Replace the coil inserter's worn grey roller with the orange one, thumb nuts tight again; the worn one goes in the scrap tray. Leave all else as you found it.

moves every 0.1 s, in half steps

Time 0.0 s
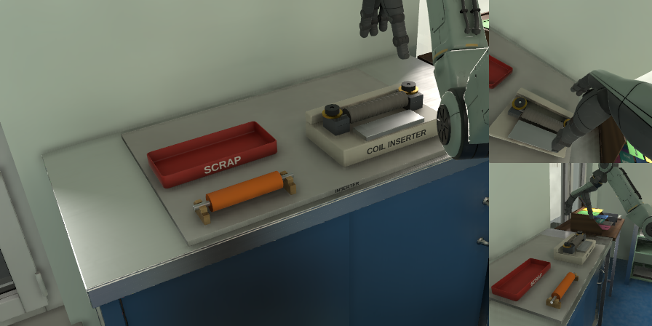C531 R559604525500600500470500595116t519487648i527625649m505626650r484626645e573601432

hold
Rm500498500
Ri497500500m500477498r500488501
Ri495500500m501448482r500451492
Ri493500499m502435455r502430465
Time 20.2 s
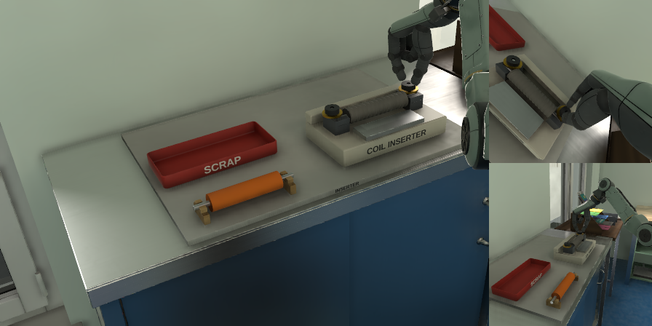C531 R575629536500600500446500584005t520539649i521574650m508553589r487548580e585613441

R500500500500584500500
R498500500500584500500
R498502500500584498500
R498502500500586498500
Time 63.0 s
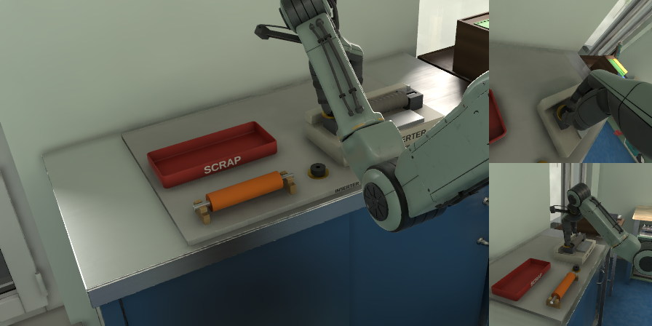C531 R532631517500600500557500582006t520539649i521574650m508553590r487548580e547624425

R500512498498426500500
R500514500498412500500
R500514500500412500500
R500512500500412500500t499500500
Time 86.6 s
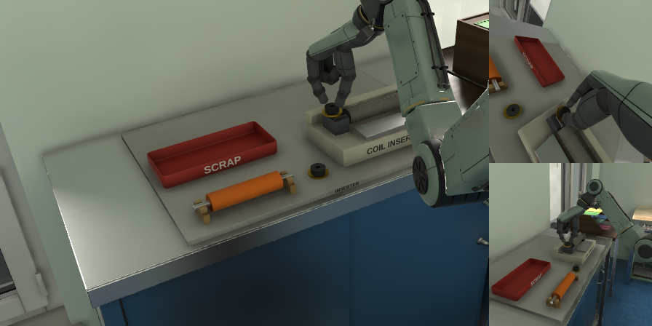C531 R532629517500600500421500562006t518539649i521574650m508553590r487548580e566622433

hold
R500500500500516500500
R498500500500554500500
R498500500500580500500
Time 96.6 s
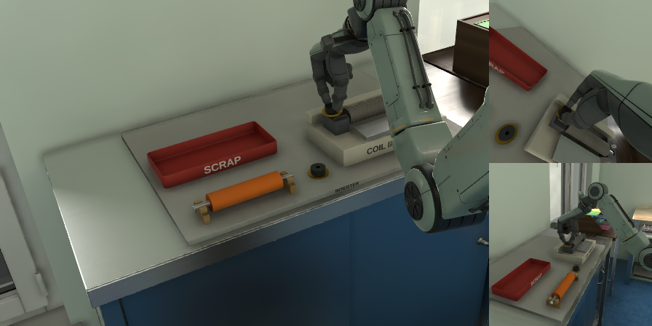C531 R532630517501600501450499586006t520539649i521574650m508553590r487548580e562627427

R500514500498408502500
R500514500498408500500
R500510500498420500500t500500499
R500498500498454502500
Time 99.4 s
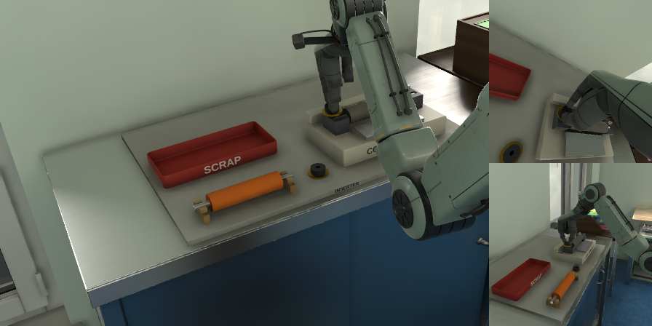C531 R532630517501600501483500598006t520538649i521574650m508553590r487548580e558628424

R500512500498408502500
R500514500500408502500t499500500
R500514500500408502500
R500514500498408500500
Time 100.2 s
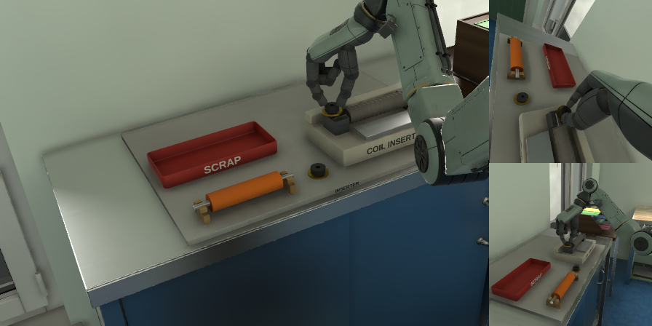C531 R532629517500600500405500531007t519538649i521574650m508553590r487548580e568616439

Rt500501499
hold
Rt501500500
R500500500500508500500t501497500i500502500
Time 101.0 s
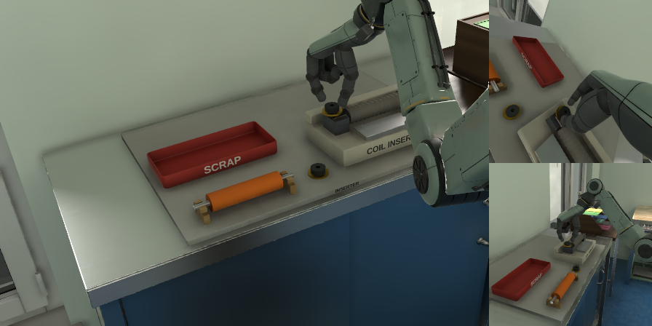C531 R532628517500600500422500563015t520533648i520580650m508553590r487548580e566623432

R500500500500584498500
R498502502500584498500
R498502500502584498500
R498500498502584498500i500501500
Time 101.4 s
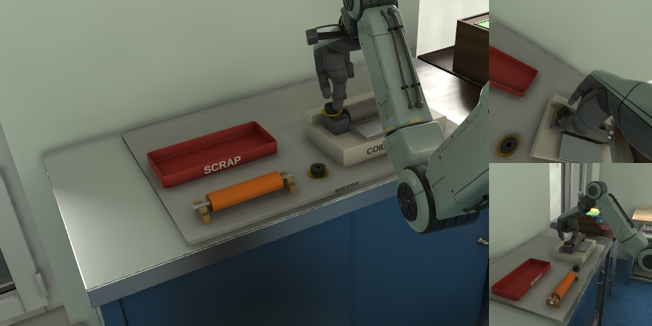C531 R532628517499600500476500597021t519529648i520583650m508553590r487548580e558627425

R498500498500584498500
R500502500500576498500
R500516502500544498500
R498524502498514498500
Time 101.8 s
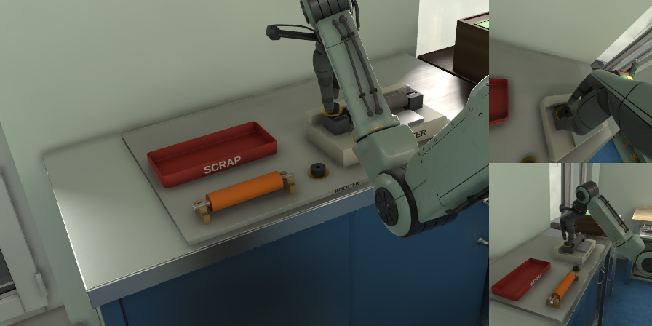C531 R532630517500600501535500594021t519528648i520584650m508553590r487548580e551626424

R500516500
R500504498500500500500
hold
hold
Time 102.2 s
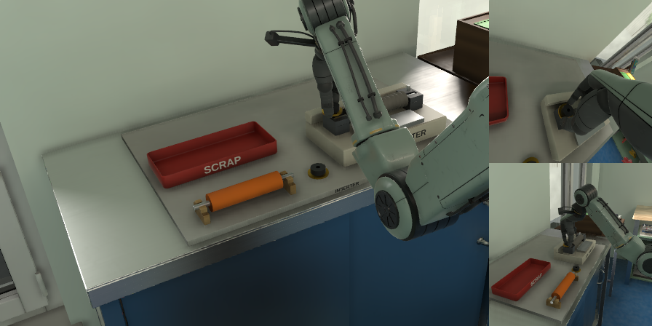C531 R532632517500600500536500593021t519528648i520584650m508553590r487548580e551627423

R500502500500498500500t500502500i500498500
R500502500500496500500t500504500i500495500
R500500500500496500500t500504500
R500498500500496500500t500504500i500495500
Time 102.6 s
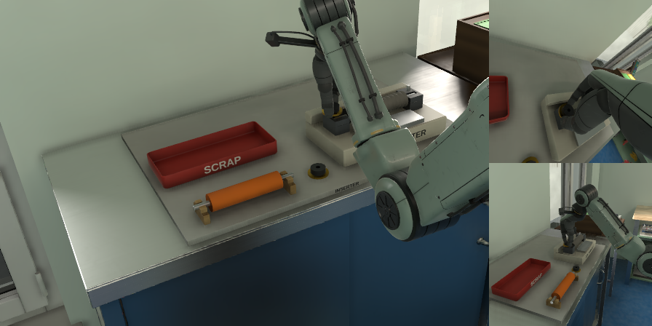C531 R532632517500600500534500594016t519532648i520580650m508553590r487548580e551627423

R500500500500494500500t500503500i501495500
Rt500503500i501495500
R500500500500496500500t500500501i500500499
R500500500500490500500t500504499i500494498m500499499r500500499
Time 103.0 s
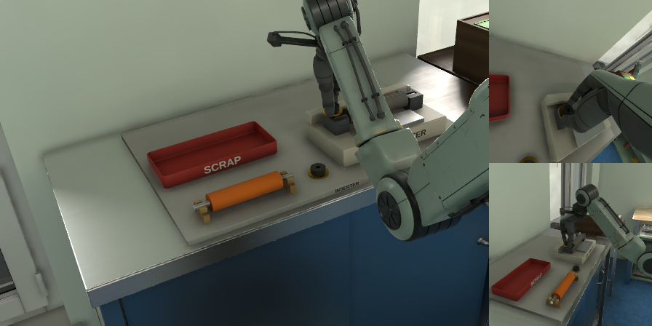C531 R532632517500600500530500595013t520533649i521578651m508553590r487548580e551627423

R500500500500460500500t501510497i502488496m500499496r500500496
R500498500500428500500t501515496i502484496
R500498500500416500500m500500496r500500496
R500496498500416500500i502485496m500500496r500500497
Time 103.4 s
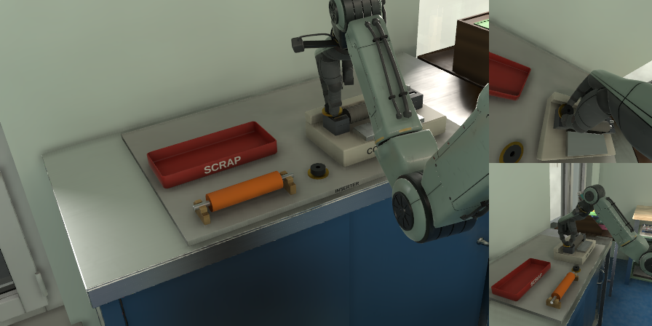C531 R532632517501600500485500599011t520535648i521577650m508552586r487548576e558628423

R500496498500416502500m500500496r500500497
R500496500500414502500m500500496r500500497
R502498500500414502500m500500496r500501497
R502496500500420502500
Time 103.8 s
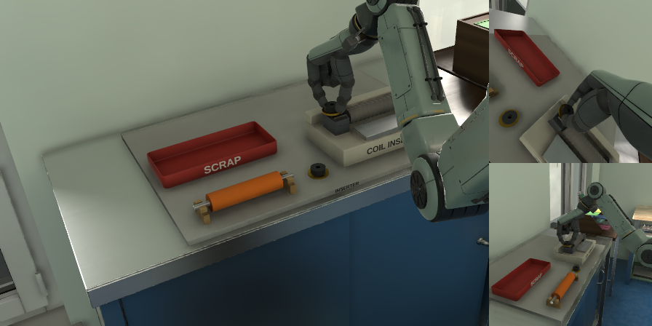C531 R532631517501600501427500569011t519535648i521576650m508552581r487549572e565624430

R502496500500452502500m500500496r500501497
R502498500500484502500
Rt502514496m500501497r500501497
hold
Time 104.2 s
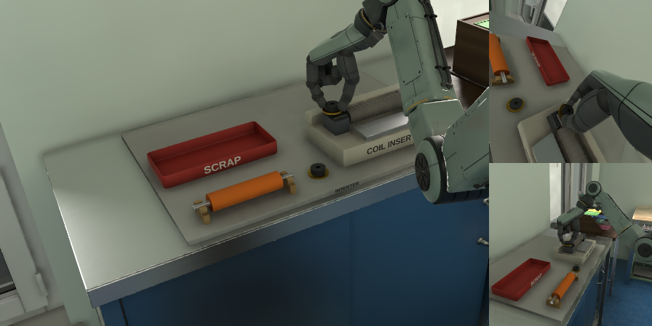C531 R532631517500600501414499551011t519535648i521576650m508553577r487550569e567621434

R500496500
R496484499498504500500m500501499r500501499
R489470494498510500500
R472474485500520500500
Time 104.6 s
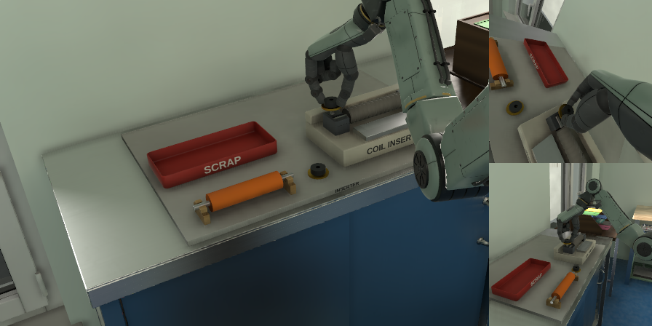C531 R531628516499600500416500554012t519535648i521576650m508554576r487551567e566621435

R455488477500530500500
R447498474500536498500
R447504474500536498500
R453516476500534500500
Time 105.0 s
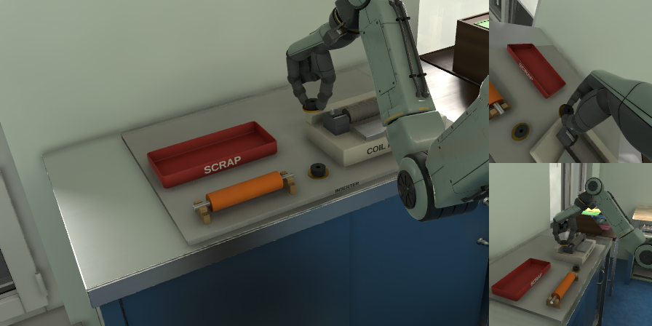C531 R521626511500600500433500574012t519535648i521576650m508554576r487551567e559625428

R461532480500532500500
R474564486500524500500
R485588492502516500500t503514496i502486496
R492586497502510500500
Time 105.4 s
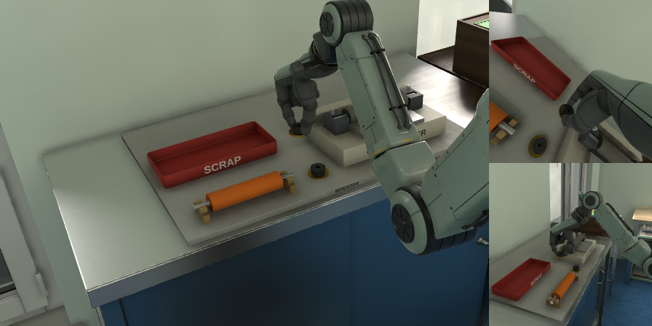C531 R514640508500600500448500586012t519535648i521576650m508554576r487551567e556632417

R498570500500508500500
R502546500
R502524500500502500500
R500510498
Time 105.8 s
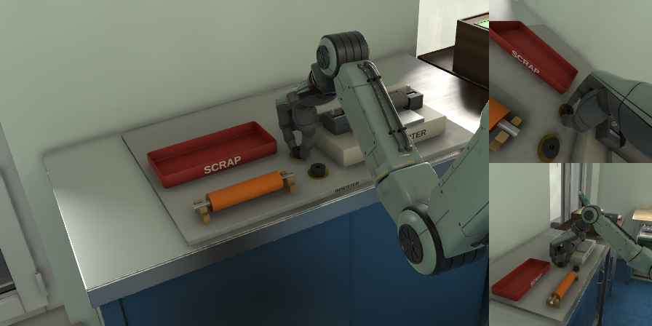C531 R514651508500600500452500588012t520535648i521576650m508554576r487551567e557635412

hold
hold
hold
Rt501507498i501493498
R500498500t500501500i500500501
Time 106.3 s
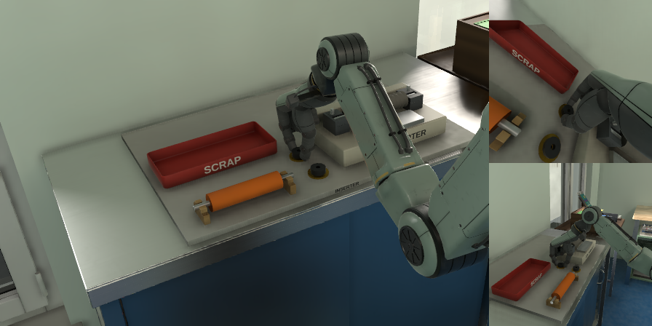C531 R514651507500600500452500588013t520534648i521577650m508554576r487551567e557635412

Rt500499500i500501500
R500496502
R500496502t500499500i500500499
R500490500i500501500
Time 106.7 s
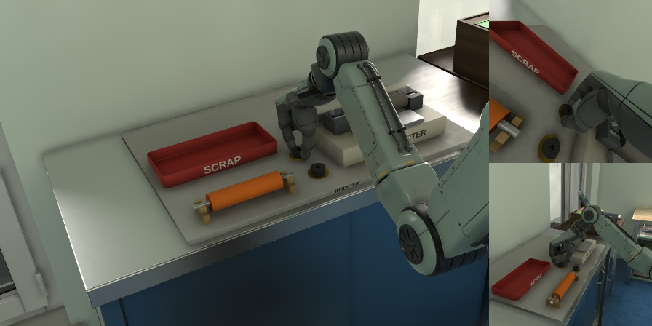C531 R514650508500600500452500588015t520533648i521578650m508554576r487551567e557635412

R500474498t500496500i499504500
R502454500i499504500
R506432503i499504500m500499506r500498505
R510418504i500502500m500499507r500499506
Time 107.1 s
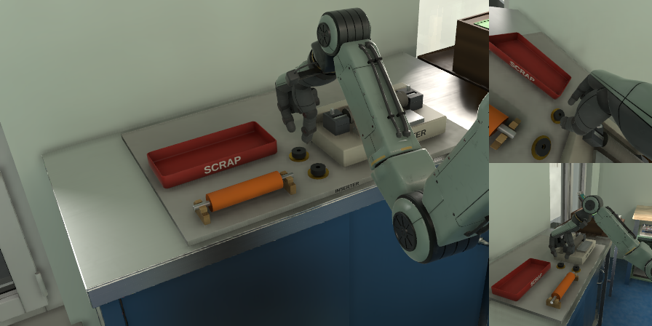C531 R515638508500600500452500588021t519529648i520583650m508553579r487550570e556632417

R514426504500500500500m500500507r500499506
R514446504m500500503r500499507
R508472503m499500503r500499506
Rr500499505
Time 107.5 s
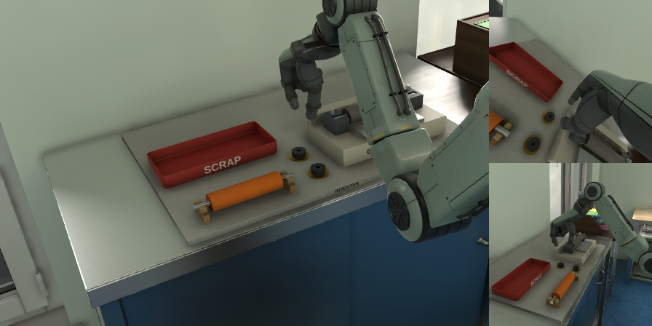C531 R517628509500600500452500588021t519529648i520584650m508553584r487549578e555628423

Rm500500503
R498500500m500500503
Rm500499504
Rt500495501i500506501m500500506
Rt500483503i502516502m499504526
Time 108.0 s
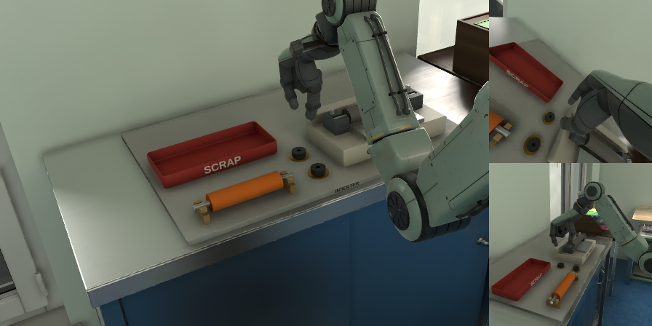C531 R517628509500600500452500588022t519528649i520585650m508552589r487549579e555628423

Rt500473502i506531501m497529551
Rt500465498i506533498m496562554
Ri507521498m500561535
Rt500484497i506511498m503546511
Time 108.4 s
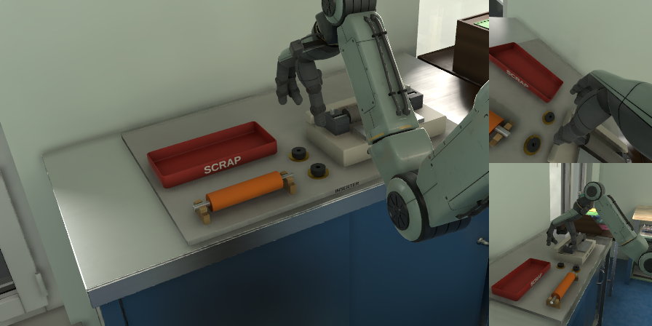C531 R517628509500600500452500588101t519493649i527620650m505604649r487549579e555628423

Ri504505499m504521501
Rm502510500
R504500501t500501501i501497501m501497500
R521500507500502500500t500505501i500493501m500491500
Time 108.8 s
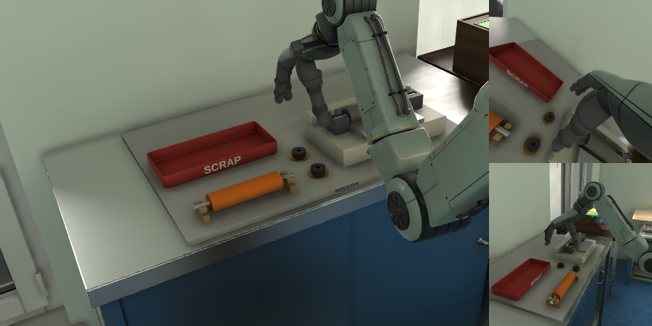C531 R517628509500600500452500588116t519487648i531624649m508624650r487549579e555628423

R544498517t500508501i500490500m500488500
R569498527500504500500t500511501i500490500m500489500
R586500534500504500500t500510500i500491499m500489500
R593500537500504500500i500491500m500489500
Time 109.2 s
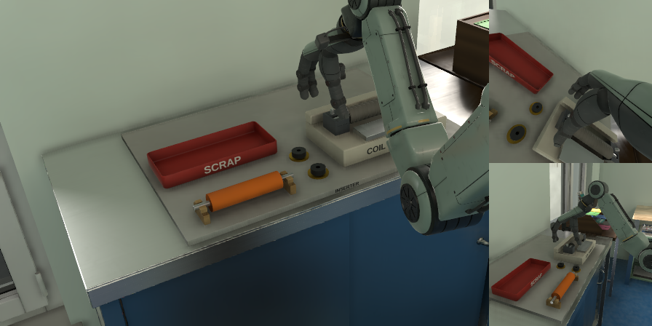C531 R531628514500600500454500589094t519498650i531611650m508609650r487549579e561627426

R595498537500506500500t500505499i500490500m500489500
R590498534500506500500t500503498i500490500m500489500
R578500530500504500500t500506500i500489500m500489500
R555502521t500509500i500489500m500489500
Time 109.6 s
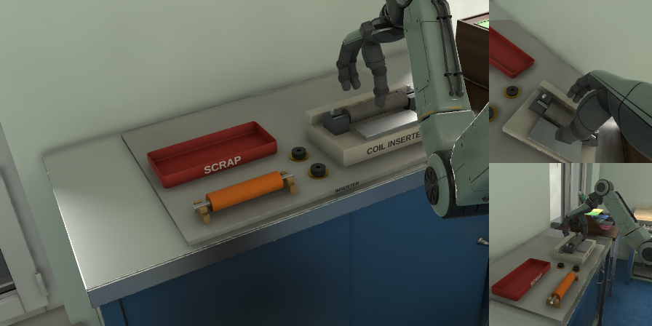C531 R551628522499600500457500590074t519505649i531599650m508596650r487549579e571625430

R531506511500502498500t500510500i500489500m500495500
R514506504t500511500i500495500m500495500
R504506501t500511500i500496500
Rt500511500i500498500
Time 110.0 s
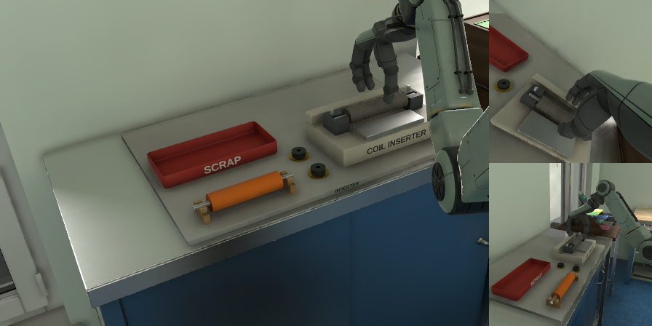C531 R555629523500600500458500591053t519517649i531589650m508588650r487549579e573625430

Rt500502500i500496500m500498500
Rt500499500i500499500m500500499
Rt500501500m500501500
R500502500t501504500i500499500m500499500
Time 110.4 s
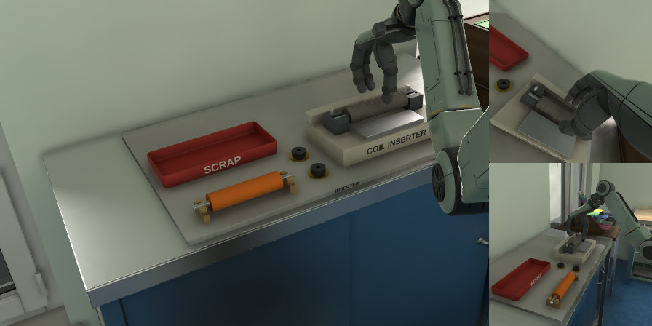C531 R555629523500600500458500591047t519521649i531587650m508587650r487549579e572625430

R500516500t500502500i500501500m500500501
R500530500t500502500i500500499
R500536500t500502500i500501500m500501500
R500532500
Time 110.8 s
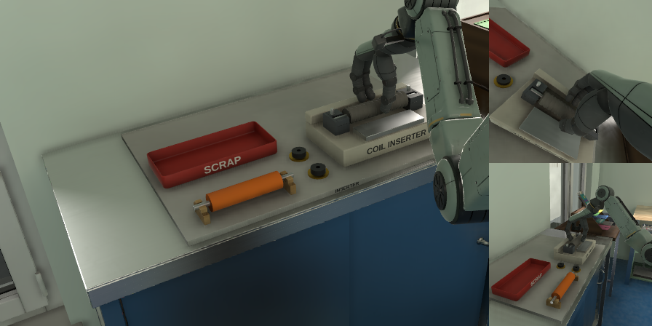C531 R555635523500600500458500591044t519524649i531587650m508587650r487549579e572627428

R500518500t500501500
hold
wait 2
R500502500t500504500i500496500m500496500
Rt500506500i500495500m500495500
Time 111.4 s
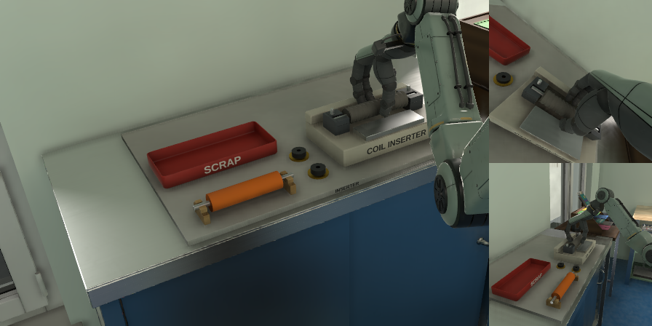C531 R555637523500600500458500591043t520525649i531587650m508587650r487549579e573627426

R500502498i500495500m500495500
Rt500505500i500494500m500495500
R500500500t500505500i500495500m500495500
Rt500500499i500498500m500495500
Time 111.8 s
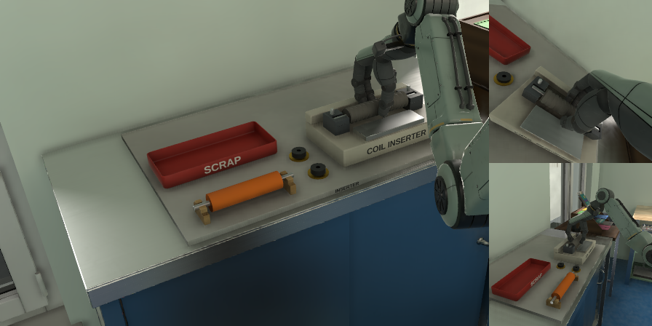C531 R555638523500600500458500591031t520531649i531581650m508581650r487549579e573628426

Rt500506499i500497499m500498499
Rt501516496i499493498m500494497r500500497
Rt502525493i499489497m499490496
R500498500t502526492i498488497m499489496r500500496
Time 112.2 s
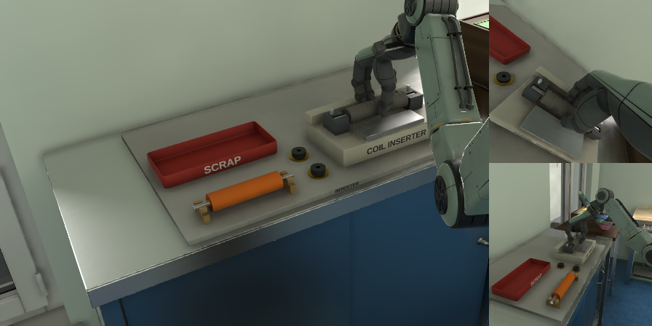C531 R555638523500600500458500591029t520532649i531580650m508580650r487549577e573628426

R500488500t502526492i498487496m499488495r500500497
R498474500r500500497
R498456500i499486496r500500497
R490442498r500501497
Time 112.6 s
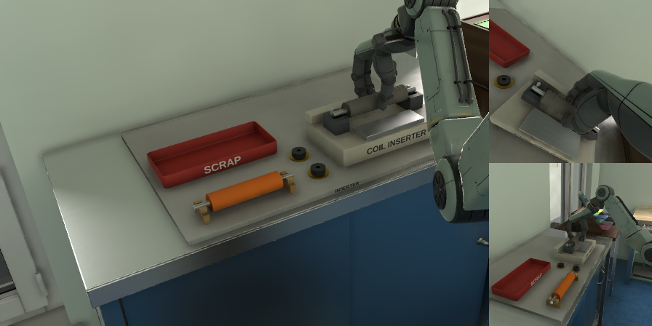C531 R555633523500600500458500591028t519533648i530579650m508580650r487549573e572626428

R459448494
R425466488t503525492r500501497
R405482485500500500500
R398492482r500501497
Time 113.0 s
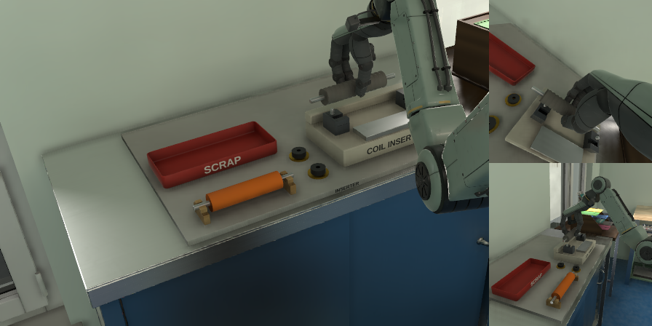C531 R541625521500600500458500591028t519533648i531579650m508580650r487550570e565623431

R398498482
R400498482
R401498485r500501499
R399498484
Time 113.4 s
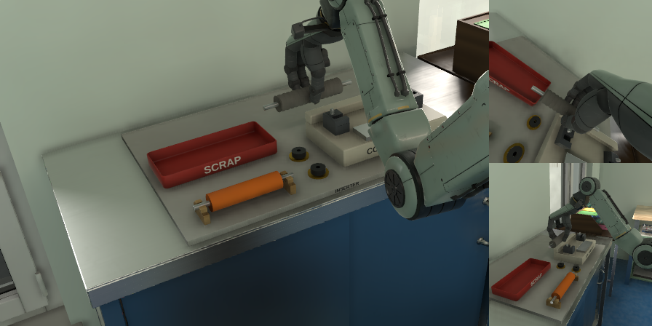C531 R518625517500600500458500591028t519533648i531579650m508580650r487551568e554623429

R400498482
R400498482
R399498484
R399498484
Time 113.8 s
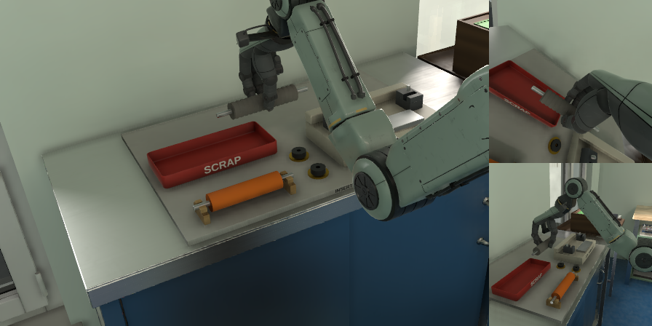C531 R495625514500600500458500591028t519533648i531579650m508580650r487551568e542620428

R402504483502498502500
R405514483
R423538486
R445554491
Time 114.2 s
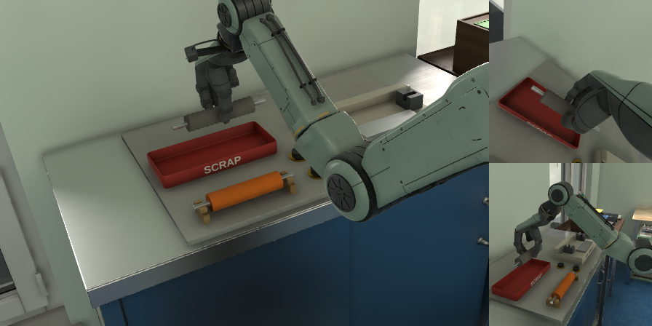C531 R475629511500600500458500591028t519533648i531579650m508580650r487551568e533618425

R468548495
R484530498
R494514497
R498504498500500500500
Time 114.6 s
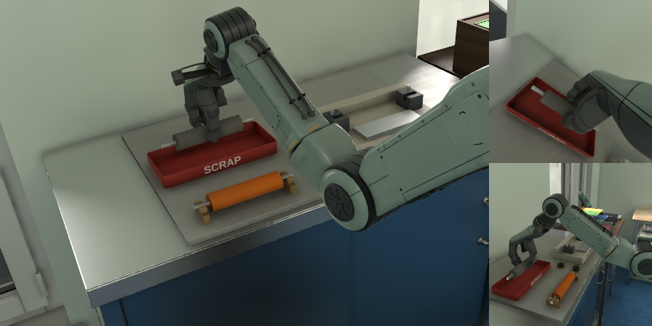C531 R470637510500600500458500591028t519533648i531579650m508580650r487551568e532620422

R500500500
hold
R502498500
hold
hold
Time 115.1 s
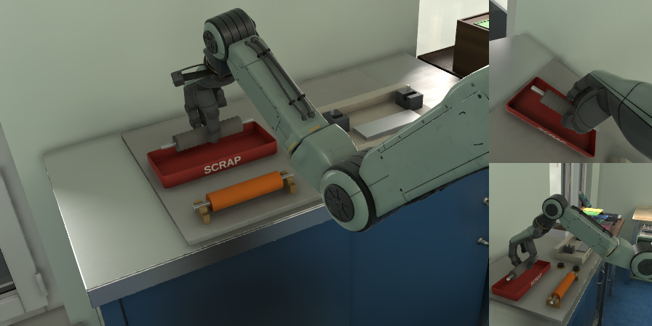C531 R470637510500600500458500591028t519533648i531579650m508580650r487551568e532620423

hold
R504514503
R507532507
R507542505
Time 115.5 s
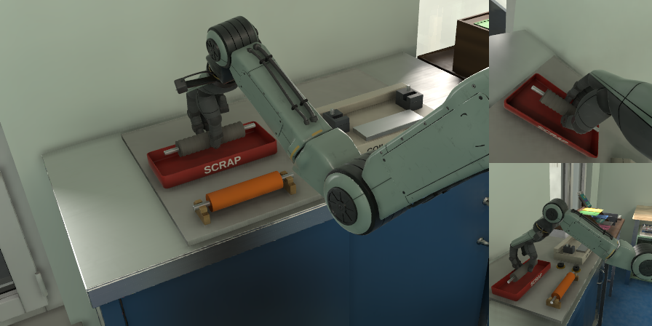C531 R470641510500600500458500591028t519533648i531579650m508580650r487551568e533621422

R504542501
R500532498
R498516500
R500506500
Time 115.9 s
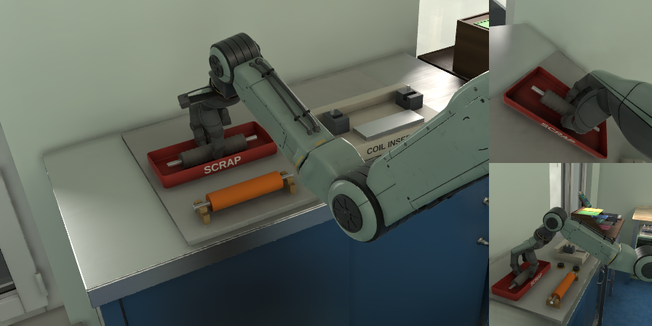C531 R470648511500600500458500591028t519533648i531579650m508580650r487551568e534623420

hold
hold
hold
Rt503519495i498490497m500491497
R500496500t501507499i499496499m500497499
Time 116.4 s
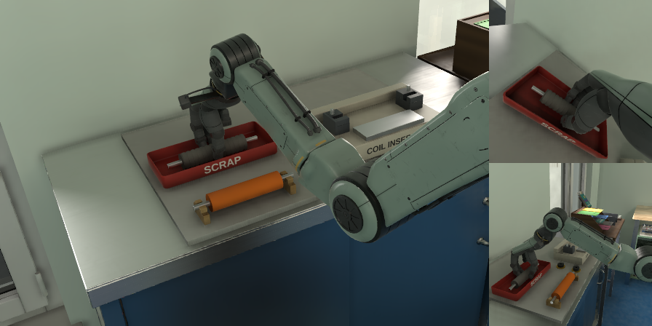C531 R471649511500600500458500591028t519533648i531579650m508580650r487551568e534623420

Rt500499500i500501500m500501500
R500496500
R500494498i500501500m500501500
R500488498t500500499i500501500m500501500
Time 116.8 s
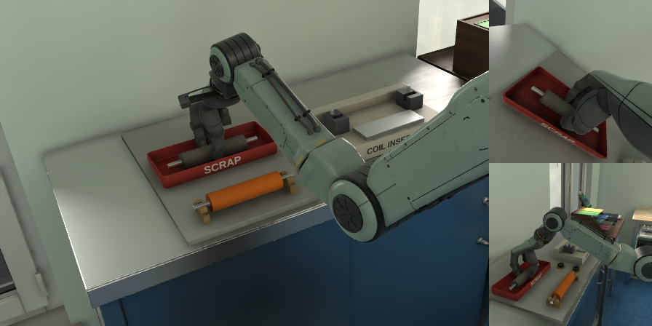C531 R471648511500600500458500591032t520530649i531581650m508581650r487551568e534623420

R500472498t500498500i500503500m500503500
R503456494t500496500i500504500r500500501
R512448474t500497500i500503500r500498505
R523452445m500501500r500499506
